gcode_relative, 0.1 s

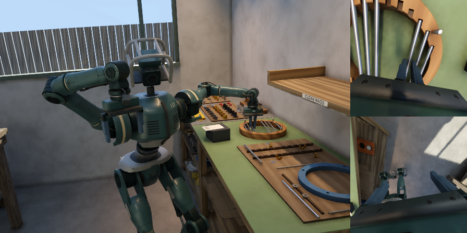R 383 -323 315, 0 0 -100, 0 -100 0, 110. L 136 640 40, 1 -1 -100, -63 -78 0, 12. Base. Camera 1203 -693 623, -78 55 -28, 59 80 -7

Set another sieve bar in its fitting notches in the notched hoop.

T2 G91 G1 X5.6 Y-3.4 Z4.8 A0.0 B0.0 C-1.0 S11.9
